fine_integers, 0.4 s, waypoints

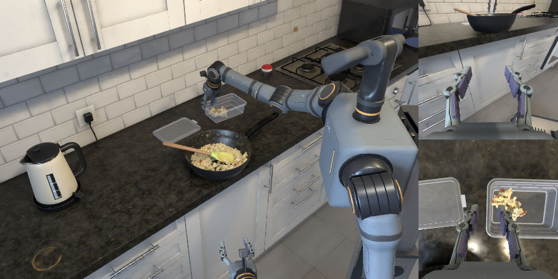R 548 -681 92, 23 -31 -92, -80 -61 0, 38. L 396 66 0, 24 -96 -16, -97 -24 0, 67. Camera 367 845 999, 10 -80 -59, -100 -9 -4
54751,-68127,9218,26179,-12951,5199,3816,39554,6633,-15,15167,-11848,12990,6655

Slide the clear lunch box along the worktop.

54855,-68224,6545,26195,-13101,5050,133,39584,6610,-36,15166,-11848,12990,6652
